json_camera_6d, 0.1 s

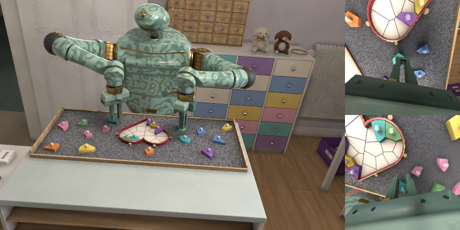R -246 7 1267, -6 86 50, -83 24 -50, 20. L 44 38 1229, -6 86 50, 43 -44 79, 13. Base. Camera 734, 6 -86 -51
{"right": {"position": [-0.246, 0.007, 1.267], "rotation": [0.553, 0.449, -0.702, -0.831, 0.237, -0.503], "gripper": 0.020}, "left": {"position": [0.044, 0.038, 1.229], "rotation": [-0.903, -0.259, 0.344, 0.427, -0.435, 0.793], "gripper": 0.013}, "base": [0.000, 0.000, 0.000]}

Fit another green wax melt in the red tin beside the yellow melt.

{"right": {"position": [-0.301, 0.004, 1.269], "rotation": [0.695, 0.398, -0.598, -0.716, 0.316, -0.622], "gripper": 0.020}, "left": {"position": [-0.016, 0.026, 1.245], "rotation": [-0.958, -0.198, 0.209, 0.280, -0.471, 0.837], "gripper": 0.009}, "base": [0.000, 0.000, 0.000]}
